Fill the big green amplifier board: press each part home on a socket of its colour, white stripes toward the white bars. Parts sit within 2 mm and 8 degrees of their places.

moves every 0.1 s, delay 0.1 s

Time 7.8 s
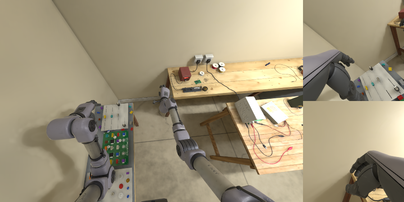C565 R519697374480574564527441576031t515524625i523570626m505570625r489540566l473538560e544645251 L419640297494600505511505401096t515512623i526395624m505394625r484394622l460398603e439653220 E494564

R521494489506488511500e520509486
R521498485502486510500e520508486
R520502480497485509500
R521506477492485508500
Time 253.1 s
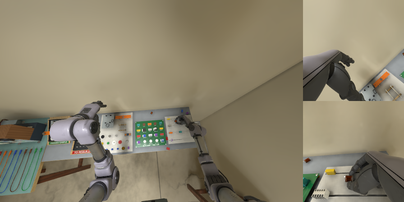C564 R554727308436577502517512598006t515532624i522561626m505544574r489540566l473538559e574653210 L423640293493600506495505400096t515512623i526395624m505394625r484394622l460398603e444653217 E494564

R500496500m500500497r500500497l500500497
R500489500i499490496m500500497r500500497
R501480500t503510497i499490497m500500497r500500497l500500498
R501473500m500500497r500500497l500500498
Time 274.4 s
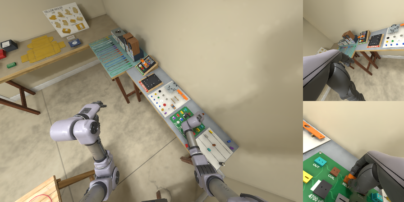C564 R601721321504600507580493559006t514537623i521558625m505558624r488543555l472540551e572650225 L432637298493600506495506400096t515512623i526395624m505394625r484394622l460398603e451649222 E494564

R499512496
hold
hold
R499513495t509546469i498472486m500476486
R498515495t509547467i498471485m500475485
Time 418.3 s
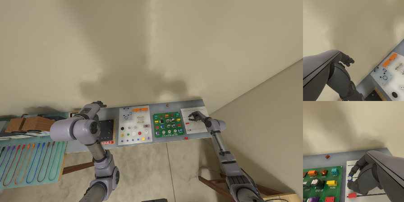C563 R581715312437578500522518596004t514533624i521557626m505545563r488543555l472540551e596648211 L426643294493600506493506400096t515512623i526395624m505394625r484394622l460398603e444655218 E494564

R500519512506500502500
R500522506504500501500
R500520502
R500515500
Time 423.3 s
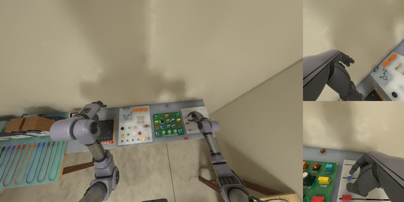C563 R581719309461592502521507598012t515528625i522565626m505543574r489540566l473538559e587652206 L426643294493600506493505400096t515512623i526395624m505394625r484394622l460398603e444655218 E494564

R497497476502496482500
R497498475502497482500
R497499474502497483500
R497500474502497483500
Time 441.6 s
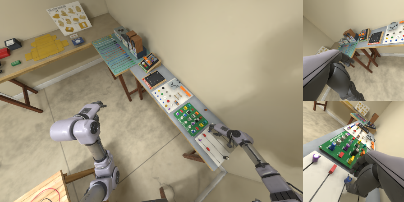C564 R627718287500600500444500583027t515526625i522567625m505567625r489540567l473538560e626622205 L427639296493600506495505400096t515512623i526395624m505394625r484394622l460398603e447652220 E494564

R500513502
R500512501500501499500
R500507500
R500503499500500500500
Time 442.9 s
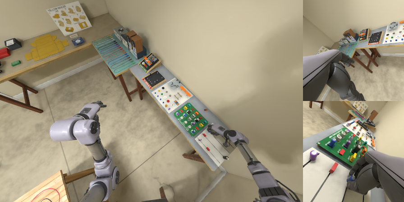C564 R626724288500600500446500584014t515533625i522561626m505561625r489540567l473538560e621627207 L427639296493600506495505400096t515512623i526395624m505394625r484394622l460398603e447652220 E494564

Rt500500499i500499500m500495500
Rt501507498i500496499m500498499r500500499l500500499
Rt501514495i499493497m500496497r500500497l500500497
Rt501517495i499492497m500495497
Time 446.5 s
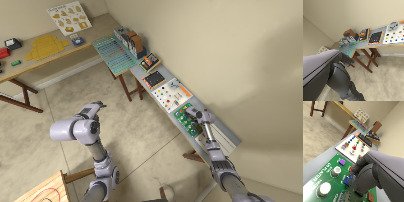C564 R579720325495600506440493580005t515538623i521558625m505558625r488543556l472540551e586648229 L427639296493600506495505400096t515512623i526395624m505394625r484394622l460398603e447652220 E494564

R499511497
R499512495
R499513494
R499515494t509548466i498470484m500474483
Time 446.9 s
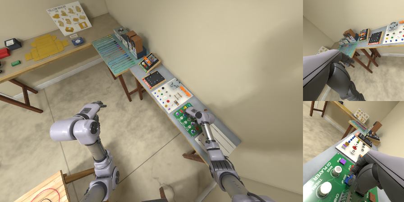C564 R579722325495600507440492580005t515538623i521558626m505558625r488543556l472540551e586648229 L427639296493600506495506400096t515512623i526395624m505394625r484394622l460398603e447652220 E494564

R499515493
R499515493
R499515494498500500500
hold
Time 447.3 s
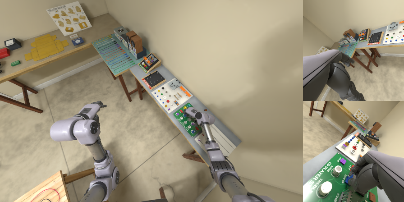C564 R579722325495600508440491580005t515538623i521558626m505558625r488543556l472540551e586648228 L427640296493600506495506400096t515512623i526395624m505394625r484394622l460398603e447652220 E494564

hold
R499512495
R499509496
R500506497
R500502498
R500499499
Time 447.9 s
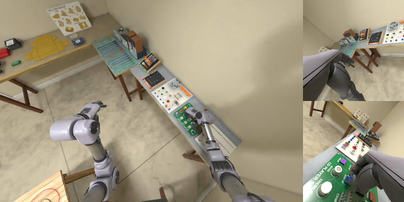C564 R579722324495600507440492580005t515538623i521558626m505559625r488543556l472540551e586648228 L427639296493600506495505400096t515512623i526395624m505394625r484394622l460398603e447652220 E494564

R500497501
hold
hold
R501497500t506539477i498477489m500479488
Rt502515495i499492497m500492497
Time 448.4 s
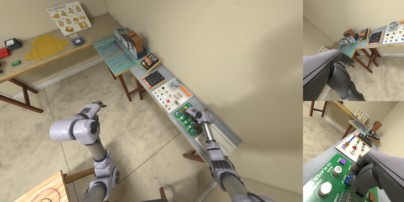C564 R579721325495600506440492580005t515538623i521558626m505559625r488543556l472540551e586648229 L427639296493600506495505400096t515512623i526395624m505394625r484394622l460398603e447652221 E494564

Rt500499500i500501500m500501500
hold
Rt500500499
Rt500500499i500500499m500500499
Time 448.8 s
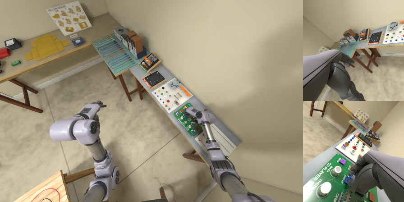C564 R579721325495600506440492580010t515536624i522561626m505561626r488543556l472540551e586648229 L427639296493600506495505400096t515512623i526395624m505394625r484394622l460398603e447652220 E494564

R500500500t500499499i500502499m500502499
Rt500494500i501505499m500506499r500499503l500499502
Rt500491501i501507500m500508500r500497506l500499504
Rt500494501i500503500m500504500r500497507l500499505
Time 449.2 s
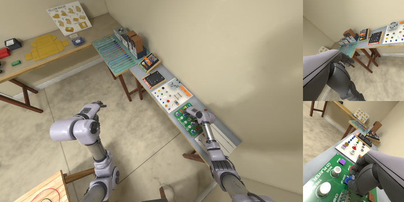C564 R579721325495600506440492580015t515533623i522563625m505563625r488543556l472540551e586648229 L427639296493600506495505400096t515512623i526395624m505394625r484394622l460398603e447652220 E494564

R500499500m500499500r500499506l500499505
R500493500m500498500r500500504l500499504
R501487499500499500500t500501500r500500503l500499503
R504484495500496500500
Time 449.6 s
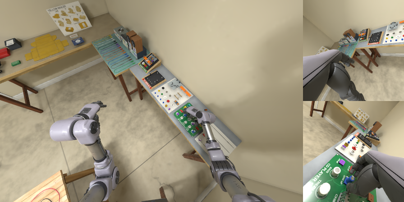C564 R579719325495600506440492580024t515527624i522566625m505566625r489540565l473538558e587648228 L427639296493600506495505400096t515512623i526395624m505394625r484394622l460398603e447652220 E494564

R508483490500493500500
R514487482500491499500l500500501
R520491474499489499500
R526493466499488500500
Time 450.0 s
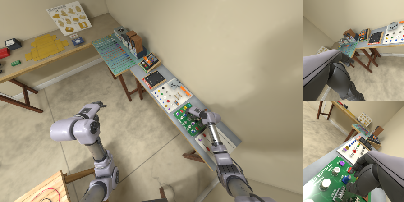C564 R584712319496600506431493572023t515528624i522566625m505566625r489540566l473538559e598644222 L427639296493600506495505400096t515512623i526395624m505394625r484394622l460398603e447652220 E494564

R531495462500487500500
R533497459500487499500
R533497458499488499500
R532498458499488500500
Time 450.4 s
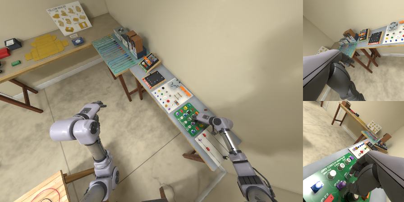C564 R597710302497600504419495558023t515528624i522566625m505566625r489540566l473538560e616632212 L427639296493600506495505400096t515512623i526395624m505394625r484394622l460398603e447652220 E494564

R533499459499488500500
R534499458499489499500
R533500457499489499500
R533501458499489500500
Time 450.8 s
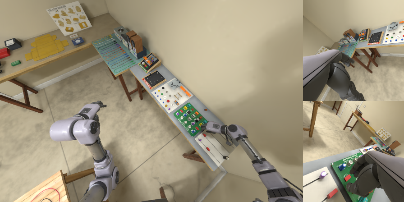C564 R612709283497600503410496543023t515528624i522566625m505566625r489540566l473538560e630616206 L427639296493600506495505400096t515512623i526395624m505394625r484394622l460398603e447652220 E494564

R533500458499488500500
R532500459499488499500
R532501458499488499500
R532502458499488499500
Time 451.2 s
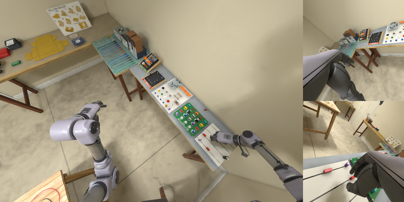C564 R625710267498600502404498528023t515528624i522566625m505566625r489540566l473538560e636606206 L427639296493600506495505400096t515512623i526395624m505394625r484394622l460398603e447652220 E494564

R532502459499488499500
R530502462499487499500
R527504466499487499500
R521506472499489499500
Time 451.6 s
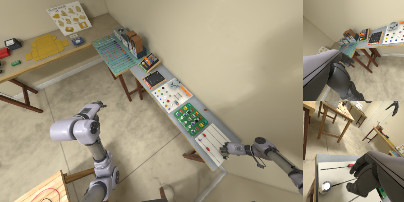C564 R641711247499600501400499507023t515528624i522566625m505566625r489540566l473538560e638601205 L427639296493600506495505400096t515512623i526395624m505394625r484394622l460398603e447652220 E494564

R516507477499490499500
R510509487500492499500
R506510494500495499500
R502507498
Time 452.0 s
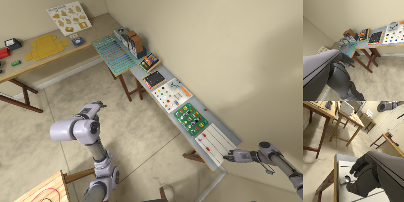C564 R647713239500600501400500494023t515528624i522566625m505566625r489540566l473538560e636605204 L427639296493600506495505400096t515512623i526395624m505394625r484394622l460398603e447652220 E494564

R500503500499499500500
hold
R500500500
Rt500497500i500502500m500502500
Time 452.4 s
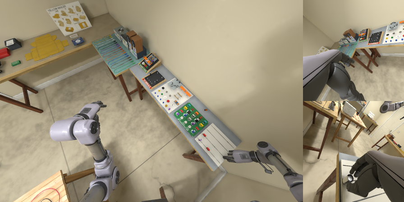C564 R647715239500600500400500492023t515528624i522566625m505566625r489540566l473538560e635608205 L427639296493600506495505400096t515512623i526395624m505394625r484394622l460398603e447652220 E494564

R496500500t500494500i501506500m500506500
R492502501501499499500
R494507501i500503500
R497512500
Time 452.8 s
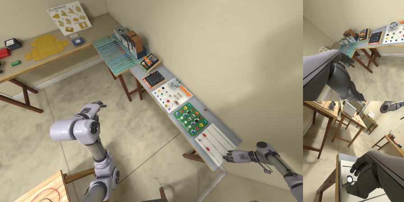C564 R645716239501600501400501491034t515523624i523572625m505572625r489540566l473538560e634608203 L427639296493600506495505400096t515512623i526395624m505394625r484394622l460398603e447652220 E494564

R499514500
R500512500
R500507500
hold
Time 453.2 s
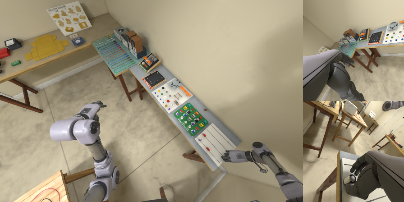C564 R645721239501600501400501491035t515522624i523572625m505572625r489540566l473538560e631614204 L427639296493600506495505400096t515512623i526395624m505394625r484394622l460398603e447652220 E494564

R500500500
hold
Rt500501500i500499500m500498500
Rt500505500i500496500m500495500
hold
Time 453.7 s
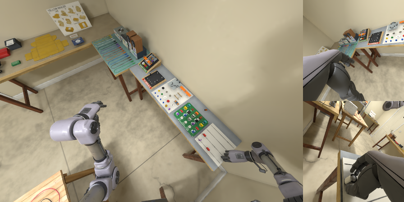C564 R645721239501600501400501491033t515523624i523571625m505571625r489540566l473538560e631614204 L427639296493600506495505400096t515512623i526395624m505394625r484394622l460398603e447652220 E494564

Ri500496500m500495500
Rt500503500i500496500m500495500
Rt500503500i500496500m500495500
Rt500503500i500496500m500495500
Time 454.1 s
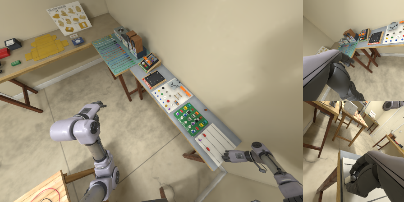C564 R645721239501600501400501491022t515528624i522565625m505564625r489540566l473538560e631614204 L427639296493600506495505400096t515512623i526395624m505394625r484394622l460398603e447652220 E494564

Rt500498500i500496500m500500499
Ri500495500m500501500
Rt501505499i500499499m500497499
Rt501512498i500497499m500494499r500500498l500500498
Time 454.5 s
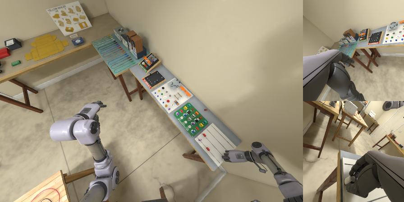C564 R645721239501600501400501491022t515526624i522562626m505564625r489540566l473538560e631614204 L427639296493600506495505400096t515512623i526395624m505394625r484394622l460398603e447652220 E494564

Rt501511498m500494498r500500497
R500499500t501510498i500494499m500494498r500500497l500500497
R500492500t501510497i499493498m500493497r500500497
R500485501499500500500t501512497i499492498m500492497r500500497l500500498
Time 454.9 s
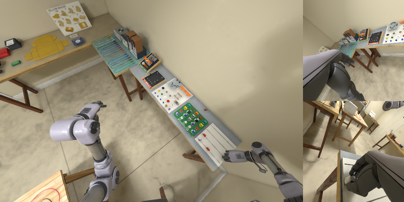C564 R645720239501600501400501491019t515529624i522562625m505562625r489540562l473538557e632613204 L427639296493600506495505400096t515512623i526395624m505394625r484394622l460398603e447652220 E494564

R500481502496503499500i499493498r500500497l500500498
R498480504493507497500m500493498r500500497l500500498
R495482507490509495500
R494486510489511495500r500501497l500501498
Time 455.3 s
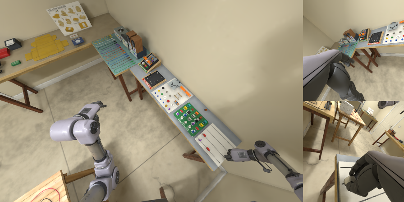C564 R644713240505600493400504498018t515529624i522562625m505561626r489540559l473538555e636604204 L427639296493600506495505400096t515512623i526395624m505394625r484394622l460398603e447652220 E494564

R492490513488513494500
R492493514488513493500
R491494516489513493500t500513497r500501499l500501498
R491495517490513493500
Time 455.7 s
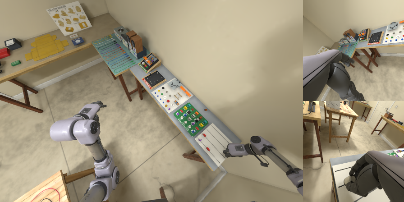C564 R641708246512595472403517517018t515529624i522562625m505561626r488541556l473539552e638601206 L427639296493600506495505400096t515512623i526395624m505394625r484394622l460398603e447652220 E494564

R491496517490513492500
R490497518490514492500
R490498519490514492500
R489498520491514492500
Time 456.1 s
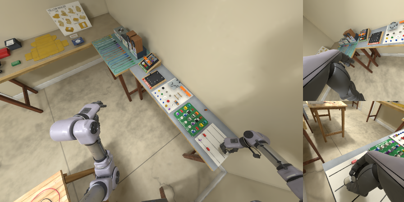C564 R637706253515588455411532533018t514529624i522562625m505561626r488542556l472539551e635609208 L427639296493600506495505400096t515512623i526395624m505394625r484394622l460398603e447652220 E494564

R489498519492514491500t502514496m500493497r500501500l500501500
R489499520492514491500
R488499521492514491500m500492496
R488499521492514491500t501514496
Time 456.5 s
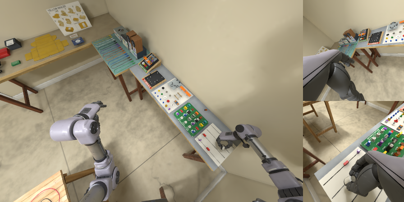C564 R632705261515579441425548545018t515529624i522562625m505561626r488543556l472540551e628619211 L427639296493600506495505400096t515512623i526395624m505394625r484394622l460398603e447652220 E494564

R489499521493514490500
R489500521494514490500
R488500521495514490500t501515496
R488500521495514490500t501516495i499492497
